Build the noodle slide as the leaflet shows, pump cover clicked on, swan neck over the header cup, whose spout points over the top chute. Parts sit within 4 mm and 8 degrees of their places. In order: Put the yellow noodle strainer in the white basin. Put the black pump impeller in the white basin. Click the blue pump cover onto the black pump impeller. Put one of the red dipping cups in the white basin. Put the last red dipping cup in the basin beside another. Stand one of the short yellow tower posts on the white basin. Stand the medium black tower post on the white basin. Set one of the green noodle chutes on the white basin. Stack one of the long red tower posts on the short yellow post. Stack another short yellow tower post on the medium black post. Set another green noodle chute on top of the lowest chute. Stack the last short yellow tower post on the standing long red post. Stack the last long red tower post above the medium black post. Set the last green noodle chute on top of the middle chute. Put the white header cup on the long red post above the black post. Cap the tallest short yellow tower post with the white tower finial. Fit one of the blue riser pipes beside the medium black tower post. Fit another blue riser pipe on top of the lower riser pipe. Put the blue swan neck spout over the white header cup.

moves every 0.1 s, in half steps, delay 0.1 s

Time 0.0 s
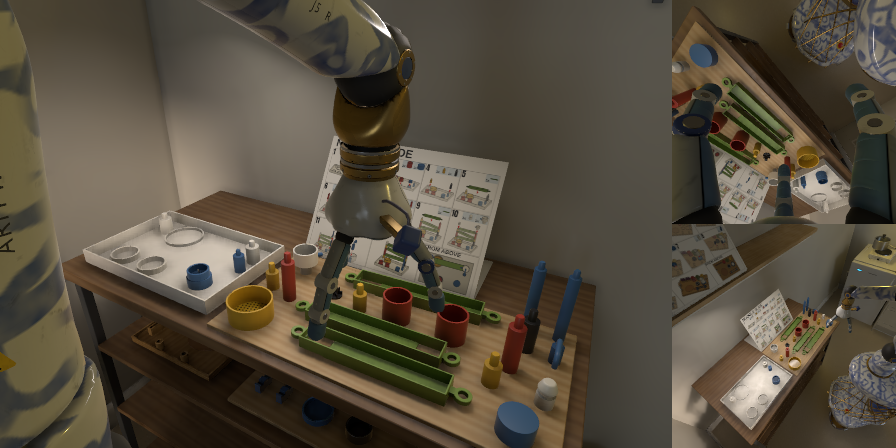C527 R510580358500600500402500519142t500418647i571541647m429541647e463490297

hold
R493506510500504500500t500506500i495497500m505497500
R479516527499508502500t500512500i490494500m510494500
R464528551501514503500t500511500i490494500m510494500
R450538569501520503500t500509499i491495499m509495499
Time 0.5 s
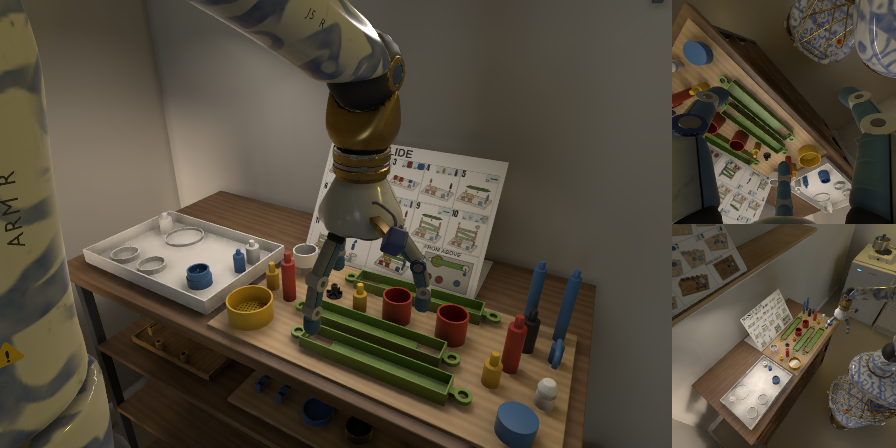C527 R507583362500600500403500523129t500427647i563536647m437536647e463490300

R443544578503522504500t500506500i491495500m509495500
R438548583503524504500t500505500i496498500m504498500
R437548584503526504500t500506500i496498500m504498500
R437548584503524504500t500503500i499500500m501500500
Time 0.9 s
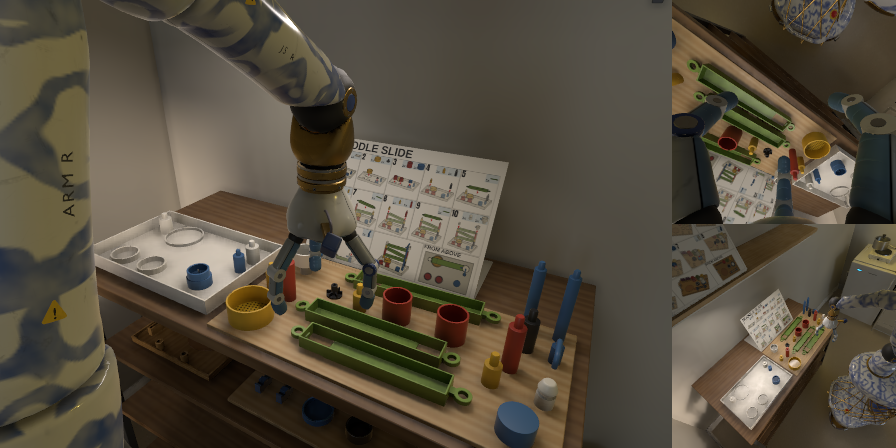C527 R495592379498600500408498539110t500436647i554531647m446531647e462493313

R438548583504524505500t500504501i487492500m513492500
R438548583504524505500t500499500i498499500m502499500
R438546583504524505500t500501500i498499500m502499500
R440546584505526503500t500502500i504502500m496502500
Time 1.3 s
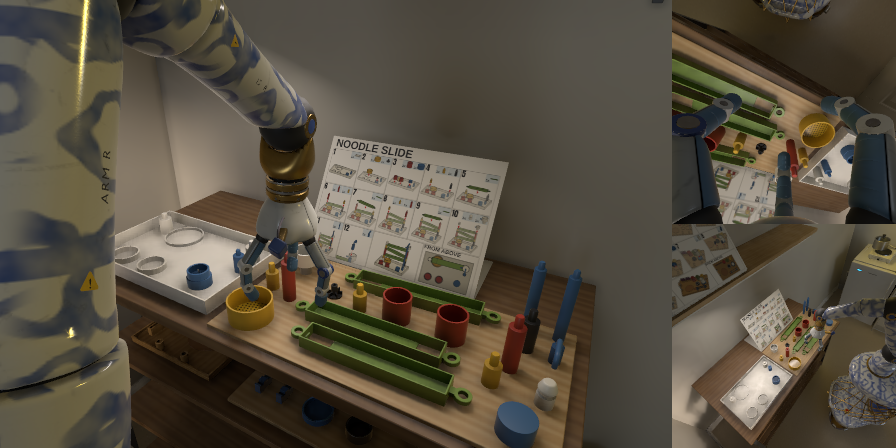C527 R481603397495600502417495555099t500439647i548528647m452528647e459498328

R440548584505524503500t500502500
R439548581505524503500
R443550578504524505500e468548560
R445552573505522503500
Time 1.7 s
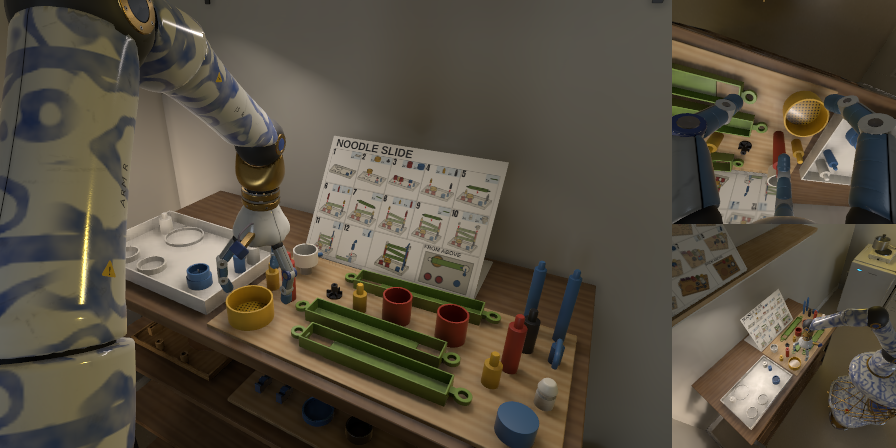C527 R467615417494600505430492571101t500441647i551529647m449529647e452510346

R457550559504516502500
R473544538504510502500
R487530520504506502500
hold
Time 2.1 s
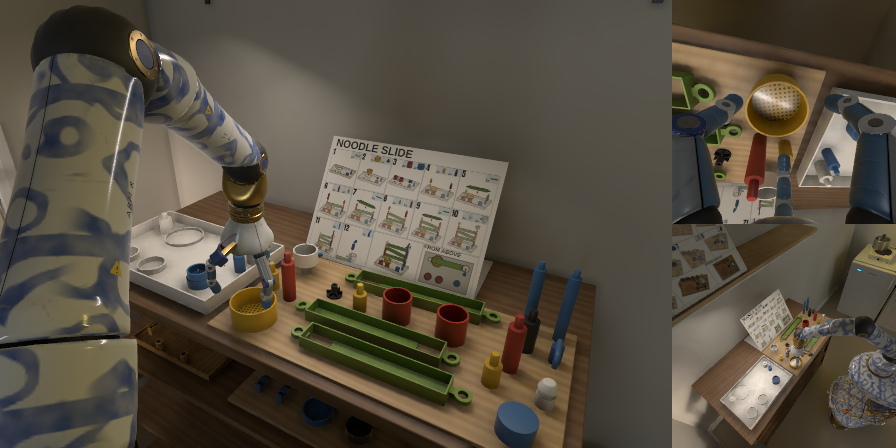C527 R460623426493600507436491576101t500441647i551529647m449529647e449517354

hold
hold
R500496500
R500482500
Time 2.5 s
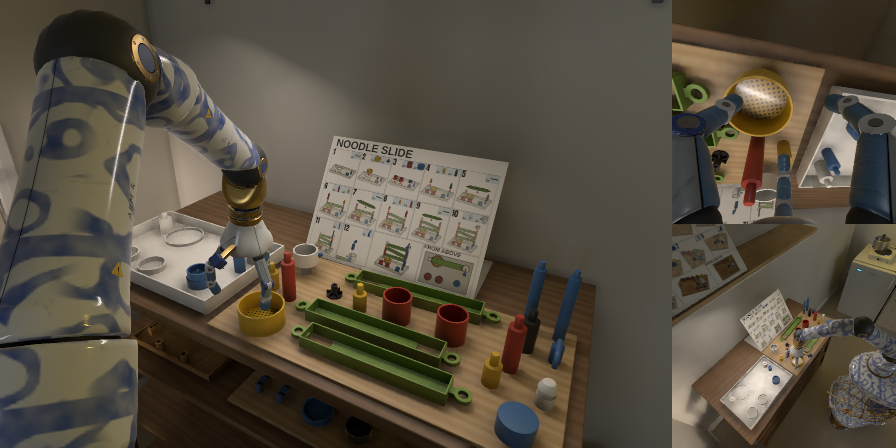C527 R460624426493599508437489577101t500441647i551529647m449529647e449518354

R503464499500504500500
R508448493500520500500
R515440490500536500500
R521460486500548500500
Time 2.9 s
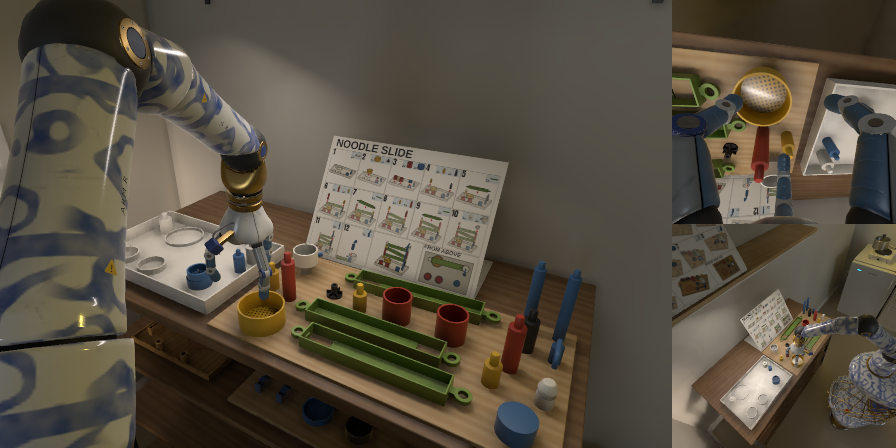C527 R462614425494599509448489585101t500441647i551529647m449529647e448513349

R524492485498554499500
R521530486498548499500
R515554490500536500500
R510554494500520500500
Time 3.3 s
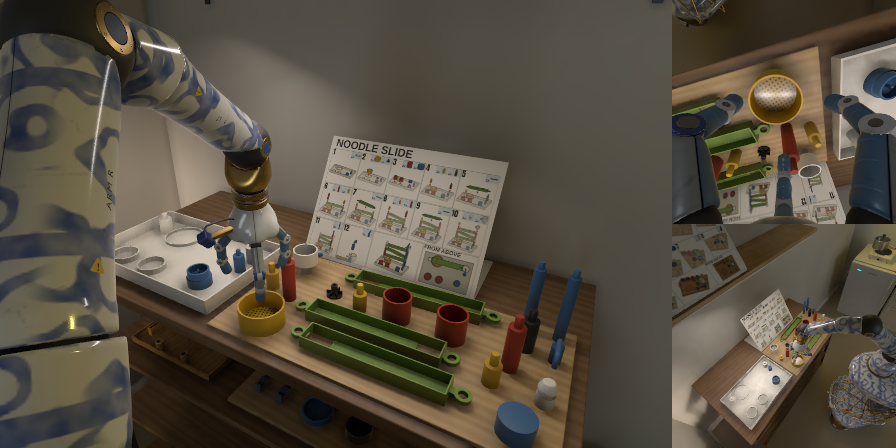C527 R466618422498599510480489597101t500441647i551529647m449529647e446514349

R505540496500508500500
R501522498
hold
hold
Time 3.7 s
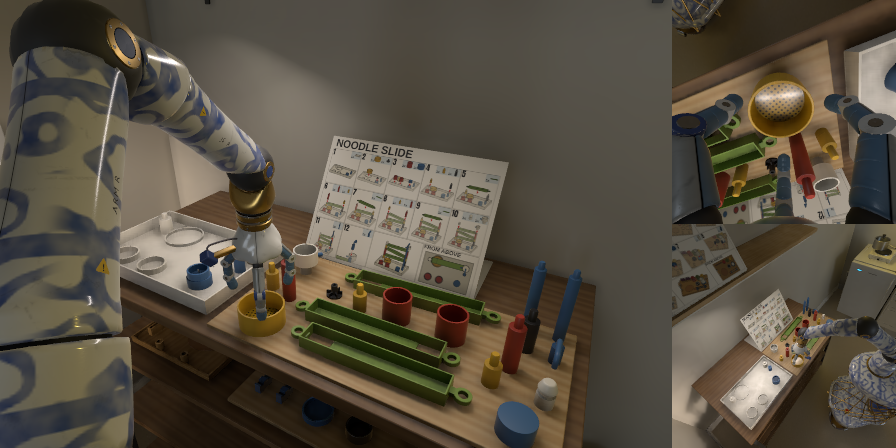C527 R467624422498599510484489598101t500441647i551529647m449529647e447516352

hold
R499518497
R499536497
R500538500e492518516
R500528500e492516511
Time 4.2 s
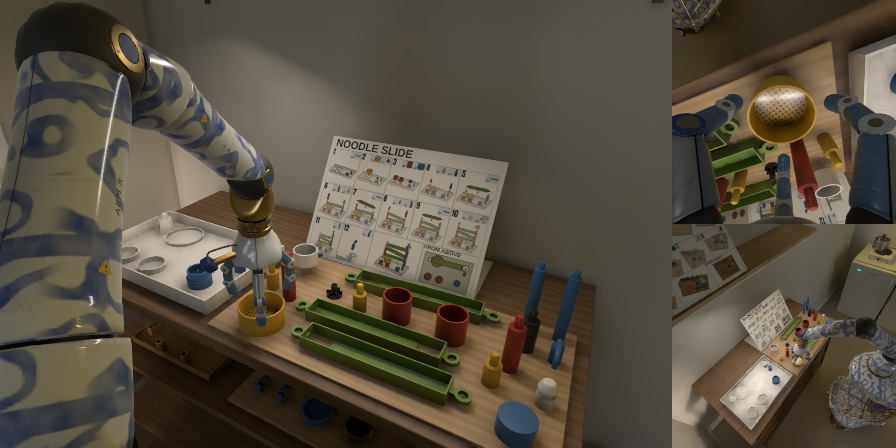C527 R467629422498599510483489598101t500441647i551529647m449529647e446518354

R500516500501500498500e497508505
hold
R501500498
Rt500504500i498499500m502499500
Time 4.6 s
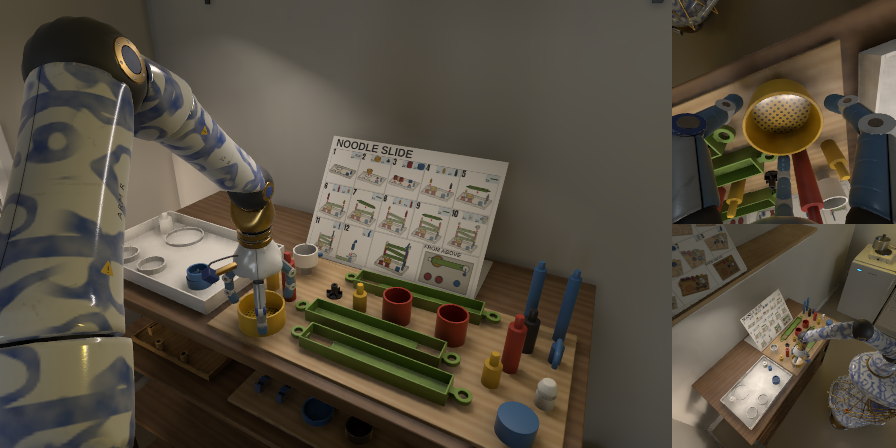C527 R467632422499599511483489598101t500441647i551529647m449529647e446519355

Rt500509500i494496500m506496500
Rt500512500i490495500m510495500
Ri491495500m509495500
Rt500495500i501500500m504498500
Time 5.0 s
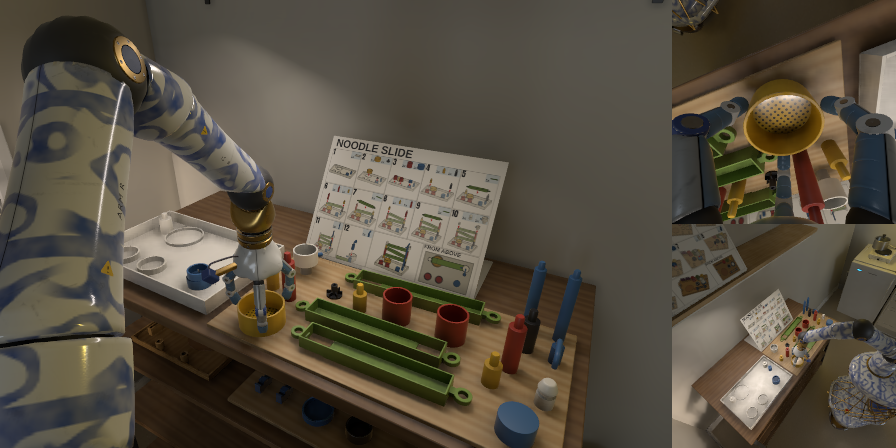C527 R467632422499599511483489598088t500449647i546526647m455526647e446519355

Rt500497499i495497499m504497499
Rt500506499i486492498m512493498
Rt500515499i478488496m521489496
Rt500516499i478488496m522489496
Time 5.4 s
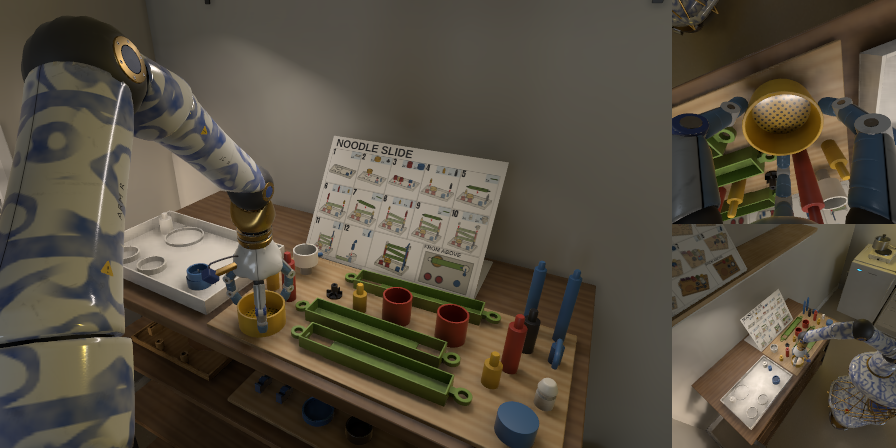C527 R467632422499599511483489598084t500447647i543524646m458523646e446519355

hold
hold
R500494500t500514498
R500482500e500482500
R500464500e499466502
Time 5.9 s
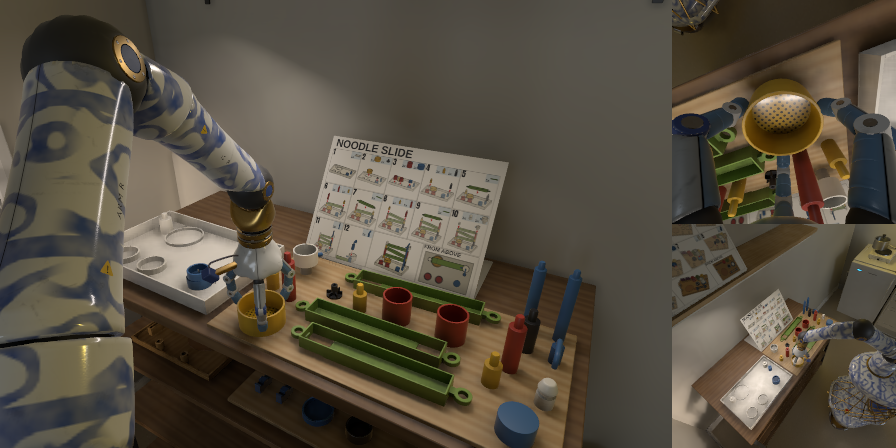C527 R467631422499599511483489598083t500448647i543524646m458523646e446519354

R500452500e500456500
R500450500e501456498
R500456500e500458500
R500470500e500464504
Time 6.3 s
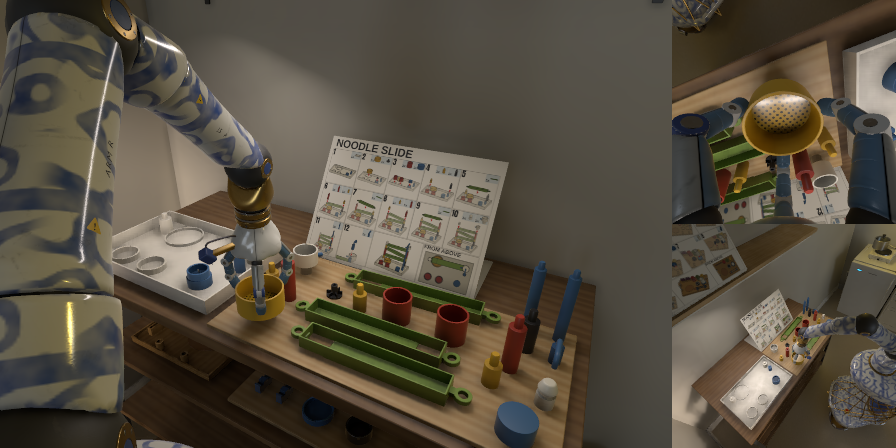C527 R467621422499599511483489598083t500448647i543524646m458523646e446510354

R500486500
hold
hold
hold
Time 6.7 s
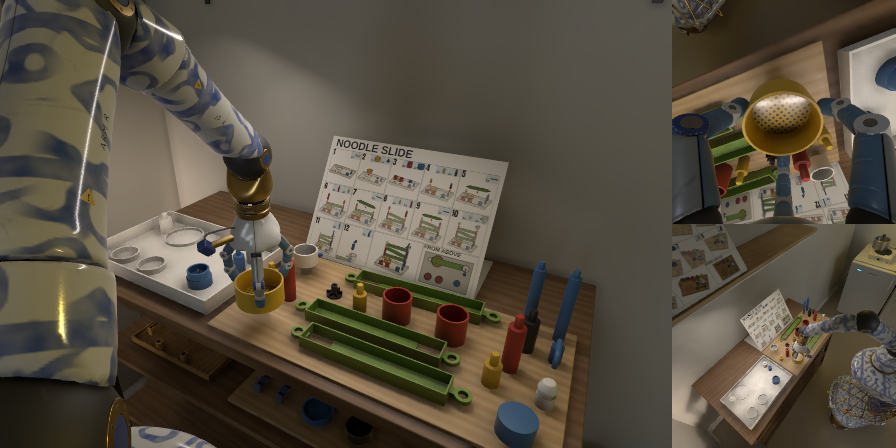C527 R467618422499599511483489598083t500448647i543524646m458523646e446506355

hold
R500478500
R500452500
R500422500
R500408500
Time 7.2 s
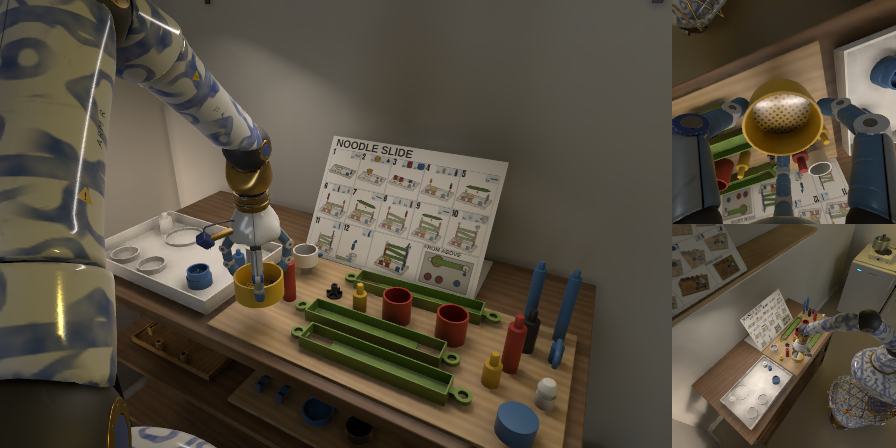C527 R467614422499599511483489598083t500448647i543524646m458523646e446504353

R501418498
R500442500
R502470501
R502490501
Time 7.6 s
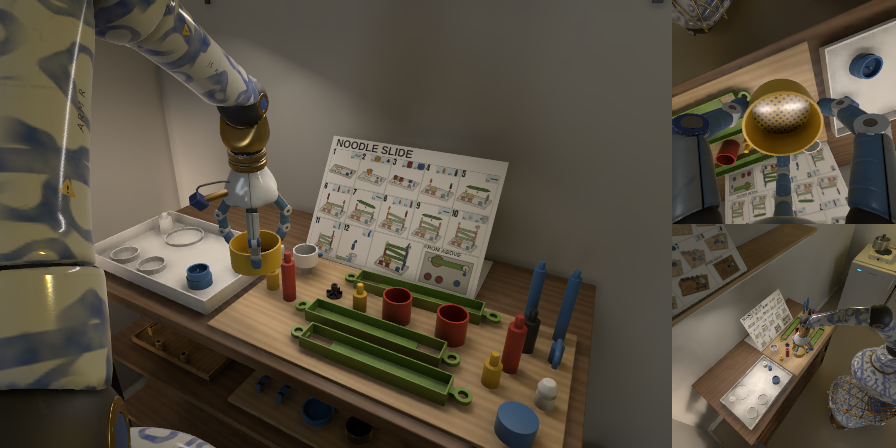C527 R467597422499599511483489598083t500448647i543524646m458523646e446497346

hold
hold
hold
B504504497
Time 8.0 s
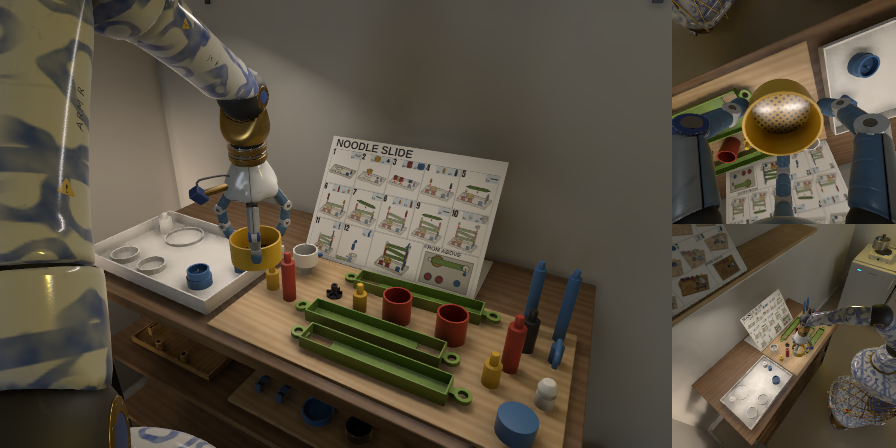C527 R467596422499599511483489598083t500448647i543524646m458523646e446497346

B510512491
B517521484
B524528478
B530534472
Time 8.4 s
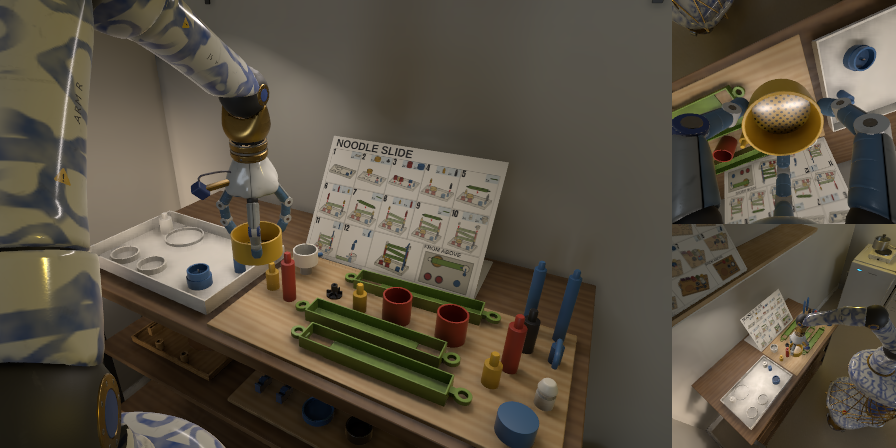C527 R466596428499599511487489599083t500448647i543524646m458523646e444497351

B535540468
B539545464
B542547462
B544549461
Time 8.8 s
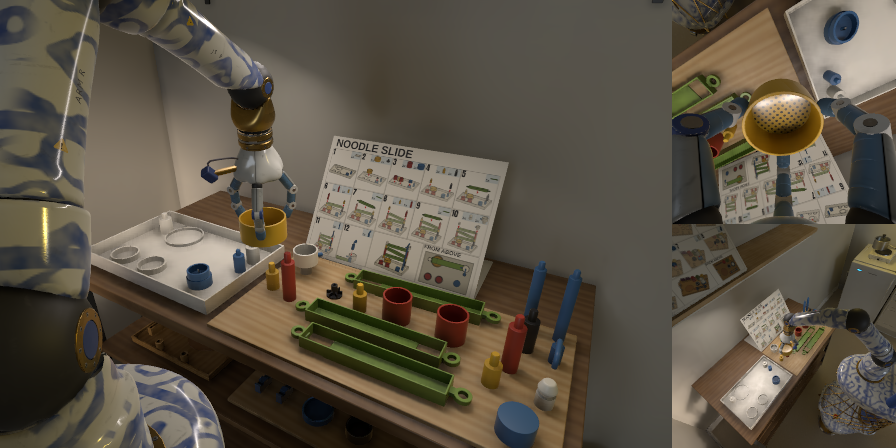C527 R467596445500599511497489599083t500448647i543524646m458523646e437497369

B544549461
B542547462
B539544464
B535540468
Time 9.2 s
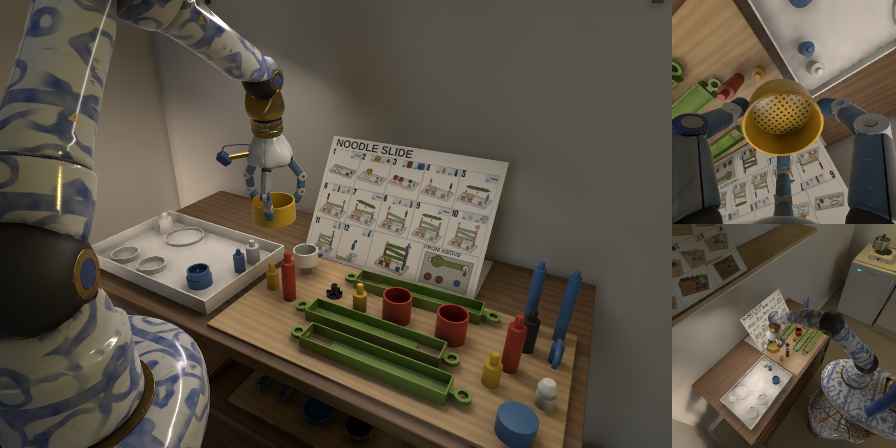C527 R470596464501599511508489599083t500448647i543524646m458523646e432497393

B529534473
B523527478
Rm521491496 B517520484
B510512492
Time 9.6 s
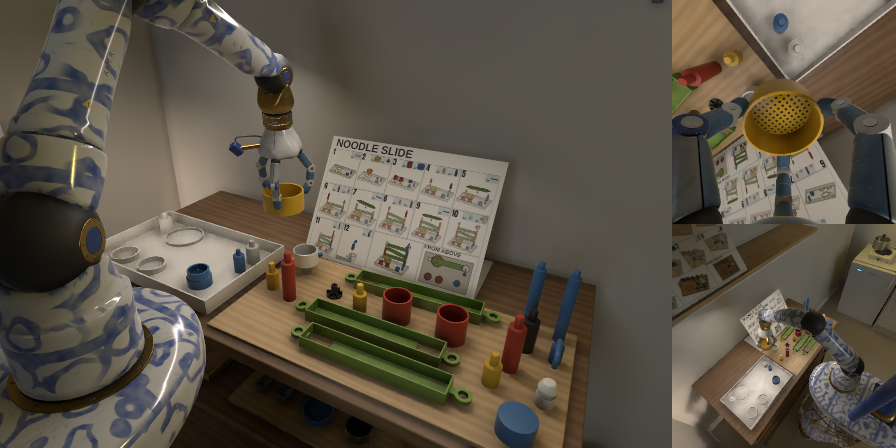C527 R474596478502599510516489598083t500448647i543524646m459523646e429497412

hold
hold
hold
hold
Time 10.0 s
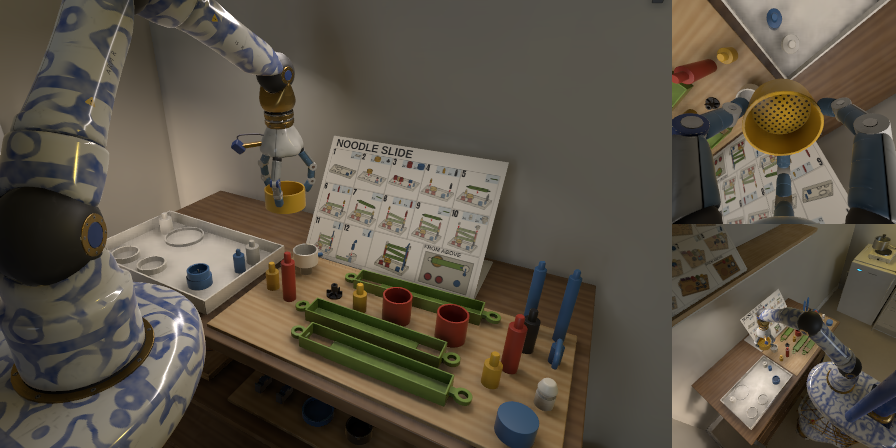C527 R474596479502599511516489598083t500448646i543524646m459523646e429497414

R479508509500504500500
R455516517499506502500
R429526528499510502500
R413532535498514504500
